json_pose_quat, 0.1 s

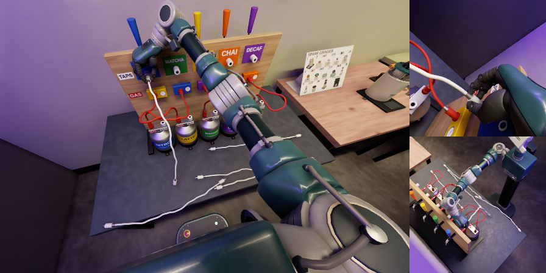R 671 60 394, 9 19 -98, -11 98 18, 9, tips 20 33 124, 29 56 125, 7 58 125, -10 42 56, -22 42 51. Base. Head -16 56. Camera 115 -21 721, 54 -16 -83, -28 -96 0
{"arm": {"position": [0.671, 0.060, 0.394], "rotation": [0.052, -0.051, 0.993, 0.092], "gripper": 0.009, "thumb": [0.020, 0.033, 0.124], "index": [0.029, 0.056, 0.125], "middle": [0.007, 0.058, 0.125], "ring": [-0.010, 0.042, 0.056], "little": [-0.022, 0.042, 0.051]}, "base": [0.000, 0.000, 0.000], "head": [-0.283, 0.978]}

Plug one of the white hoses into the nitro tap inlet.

{"arm": {"position": [0.680, 0.057, 0.392], "rotation": [0.057, -0.046, 0.993, 0.091], "gripper": 0.000, "thumb": [0.021, 0.072, 0.103], "index": [0.019, 0.037, 0.116], "middle": [0.005, 0.037, 0.114], "ring": [-0.010, 0.042, 0.057], "little": [-0.021, 0.042, 0.051]}}
